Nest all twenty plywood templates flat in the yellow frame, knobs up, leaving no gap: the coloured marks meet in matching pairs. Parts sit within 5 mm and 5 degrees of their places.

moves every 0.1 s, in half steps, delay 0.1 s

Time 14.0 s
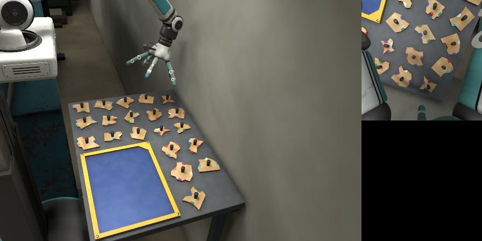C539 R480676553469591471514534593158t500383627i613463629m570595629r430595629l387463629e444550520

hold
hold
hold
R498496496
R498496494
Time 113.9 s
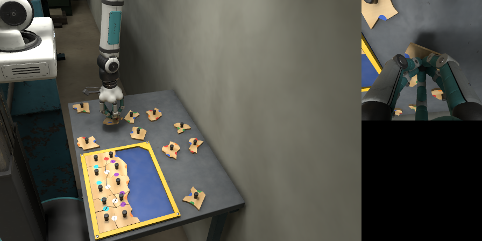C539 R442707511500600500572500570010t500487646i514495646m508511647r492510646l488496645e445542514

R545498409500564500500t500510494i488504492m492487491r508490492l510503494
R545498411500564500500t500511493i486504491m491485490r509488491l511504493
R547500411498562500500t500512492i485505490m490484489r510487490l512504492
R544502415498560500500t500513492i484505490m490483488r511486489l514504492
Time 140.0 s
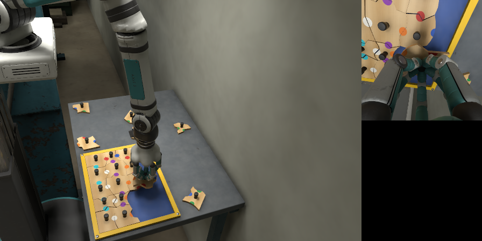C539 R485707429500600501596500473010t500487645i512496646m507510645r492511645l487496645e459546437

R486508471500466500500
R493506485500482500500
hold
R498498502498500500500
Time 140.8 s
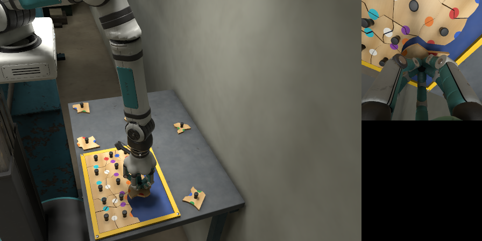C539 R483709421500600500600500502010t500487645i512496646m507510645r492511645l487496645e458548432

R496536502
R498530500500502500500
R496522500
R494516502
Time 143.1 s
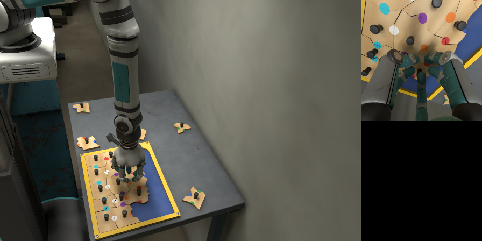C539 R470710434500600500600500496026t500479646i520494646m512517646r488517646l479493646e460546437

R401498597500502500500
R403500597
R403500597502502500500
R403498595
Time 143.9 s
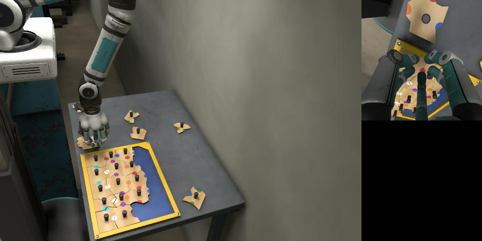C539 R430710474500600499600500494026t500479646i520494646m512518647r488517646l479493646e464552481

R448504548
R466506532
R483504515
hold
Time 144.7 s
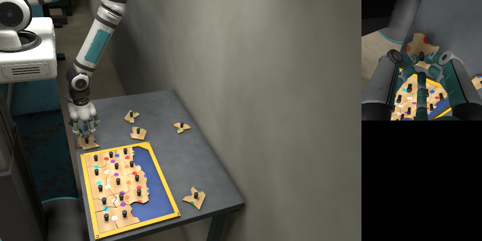C539 R418711486500600500600500494026t500479646i520494646m512518647r488517646l479493646e455556508

hold
hold
hold
R500516496
R500532496
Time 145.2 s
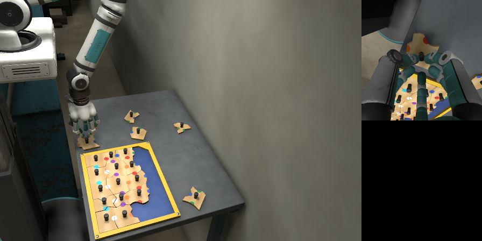C539 R418711486500600500600500494026t500479646i520494646m512518647r488517646l479493646e455556508

R498536496
R498532498i499500500m499499500r501499500l501500500
R498524498t500504500i496501500m497496500r503496500l504501500
R498512498t500508500l507502500
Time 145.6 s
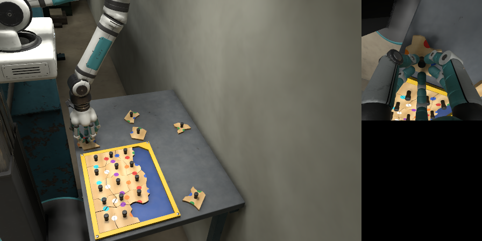C539 R418718486500600500600500494026t500479646i520493647m512517647r488517646l479493646e457565509

R500504498t500504500i495502500m497496500r503496500l504501500
Rt500504500i495502500m497496500r503496500l505502500
Rt500503500i495502500m497496500l504502500
R498496498t500504498i494502496m497495496r504495496l506502497
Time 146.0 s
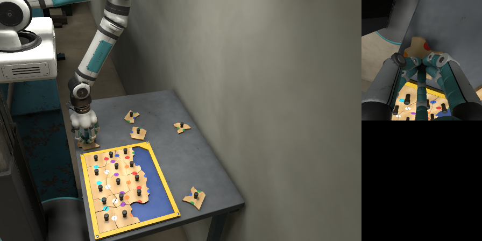C539 R418720486500600500600500494015t500485646i515495647m509513647r491512647l485495647e457567509

R498478498t500508495i489504492m493490492r508489492l512504492
R500458496t500509494i488504491m492489491r508488491l513504491
R507444488
R516444477500502500500t500509495
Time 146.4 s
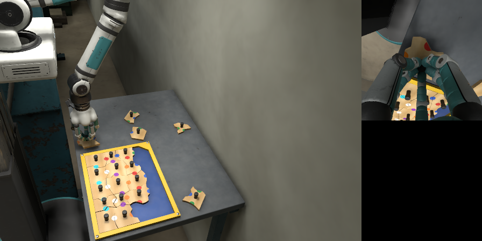C539 R418716486500600500600500494011t500487645i513496645m508511645r492511646l487496645e457562508

R531460460i488504493r508489492
R544480445t500510495i487504492m492489492r509488491l514504492
R555492434t500510494i486504491m491488491r509487490l515505491
R561498426500502500500t500511493i485505490m491487490r510486489l516505490
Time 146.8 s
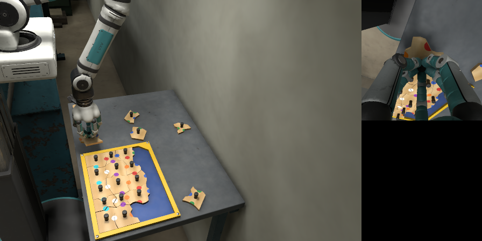C539 R425707478500600500600500493010t500487645i512496645m508511645r492511646l487496645e462550489

R568498417t500513492i483505489m489485489r511484488l518506488
R573498409i482506488m489485488r512484487l518506487
R577498407498502500500
R579500407
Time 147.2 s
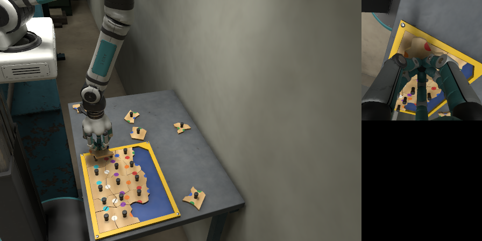C539 R440707460500600501600500492010t500487645i512496645m508511645r493511645l488496645e463545458

R579500407
R579498407500502498500
R579498407
R577498407498502500500
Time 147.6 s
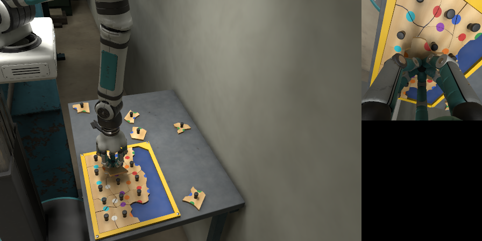C539 R457707440500600501600500491010t500487645i512496645m508511645r493511645l488496645e458542439

R575498411
R574498415500502500500
R572500415
R570502417
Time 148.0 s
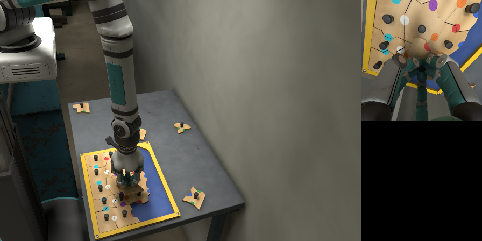C539 R474707420500600500599501489010t500487645i512496645m508511645r493511645l488496645e455545429

R555506434
R537508455498502498500
R518506477
Rt500514492r511483487
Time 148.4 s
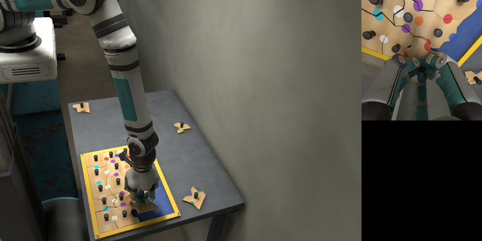C539 R487709406500600500599500489010t500487645i512496645m508511645r493511645l488496645e455551423

hold
hold
hold
hold
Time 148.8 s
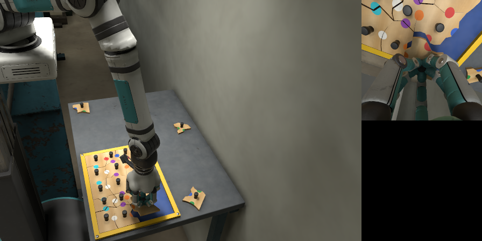C539 R487709405500600500599500488010t500487645i512496645m508511645r493511645l488496645e455551423

hold
R498496502
hold
Rt500514491i483505489l518505488
R496498502
hold
R498504502
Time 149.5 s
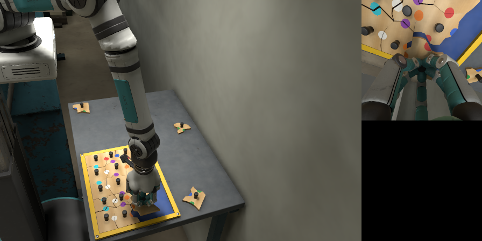C539 R487709405500600500599500488010t500487645i512496645m508511645r493511645l488496645e455551423

R498520502500498500500
R496534502500496500500
R496534502
R498528500
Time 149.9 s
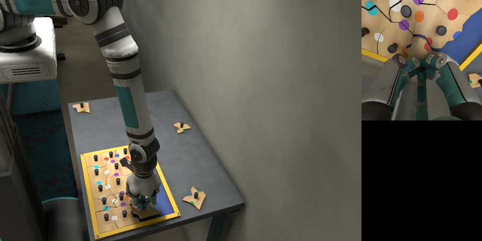C539 R487714405500600500600500490010t500487645i512496645m508511645r493511645l488496645e456555422

R496522502
R496514502
R496508500
R496504500
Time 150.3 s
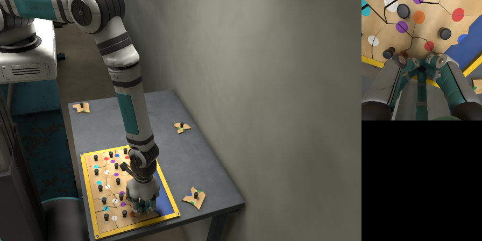C539 R487719405500600500600500490010t500487645i512496645m508511645r493511645l488496645e457560422

hold
hold
R498500502t500512492i485504491m490488491r510486489l515505490
Rt500505497i494502496m496495496r504494496l507502496
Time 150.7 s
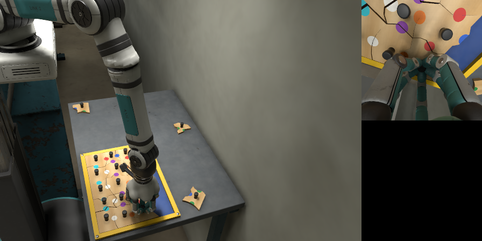C539 R487719405500600500600500490010t500487645i512496645m508511645r493511645l488496645e458561421

R496500500t500499500i501500500m501500500r499500500l500499500
hold
Rt500499500m500501500r500501500l499500500
R498496502i500500499r500501500
R498478502t500498500i502499500m501502500r499502500l498500500
R498460504t500496499i504498499m502503499r497503499l496499499
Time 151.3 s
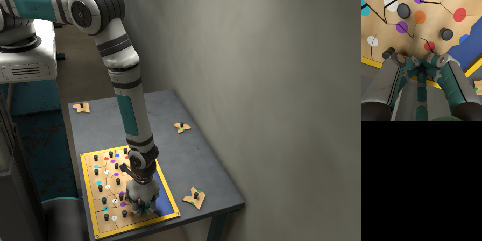C539 R487719405500600500600500490014t500485645i514496645m509513646r491513646l486495646e458561421

R503456520500496500500t500496500i504499500
R509464545500492500500t500497501i503499501m502503501r498503501l496499501
R520476578500486500500t500497501i502499501m502502501r498502501
R527484604500480500500t500498501i502499501m502502501r499502501l498499501
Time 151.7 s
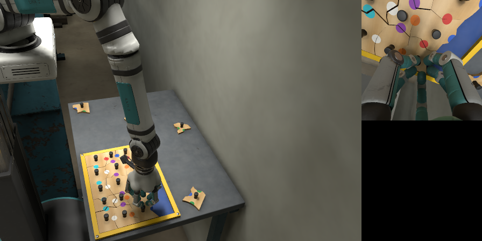C539 R488712409500600500600500493022t500481645i518494645m511515645r489515645l482494645e457553425

R529492620500476500500m501501501l498499501
R531496627500476500500
R531498629502476500500i501500501
R531498627502476500500t500499500
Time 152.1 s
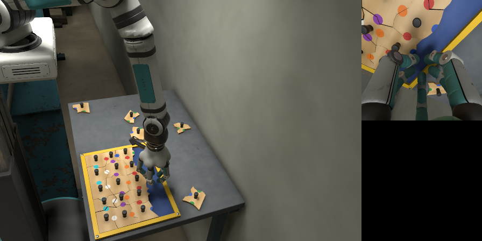C539 R495710434500600499600500509026t500479646i520494646m512517647r488517646l480494646e463551443

R531500627502476500500
R533500627502476500500
R533498627500476498500
R533496627500474498500
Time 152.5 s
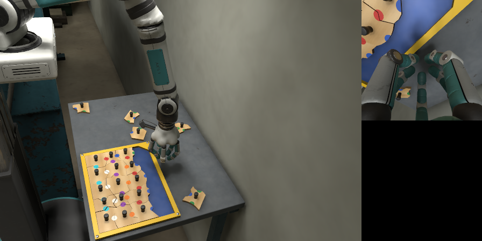C539 R502710462499600500596501527026t500478646i521494647m512517647r488517646l480493647e466552463

R531498627502474500500
R531498627502476500500
R533498627502476500500
R533498625502476500500
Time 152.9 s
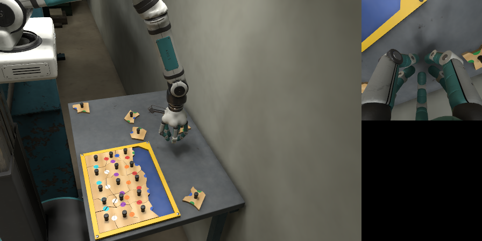C539 R510710490500600499589501545027t500478646i520494647m512517647r488517646l480493647e466556481

R532500619502476498500
R528500610502478498500
R522502584502484500500
R514504555502490500500
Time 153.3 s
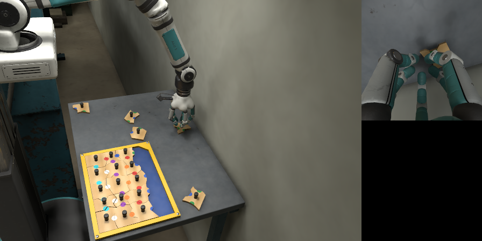C539 R517710517500600500580500560027t500478646i520494647m512517647r488517646l480493647e463563496

R506502525
hold
hold
hold
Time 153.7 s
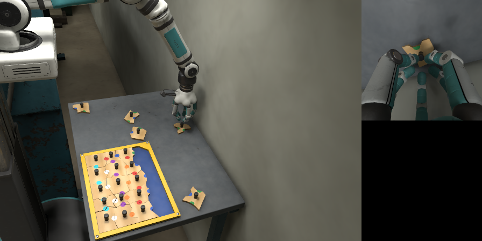C539 R519711525500600500577500564027t500478646i520494647m512517647r488517646l480493647e462567499

hold
R500498496
R500498494
hold
hold
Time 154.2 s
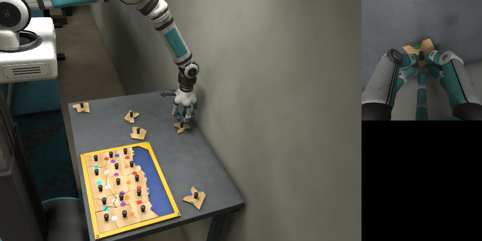C539 R519711524500600500577500564027t500478646i520494647m512517647r488517646l480493647e462567499

hold
R498514498
R498530498
R498536498
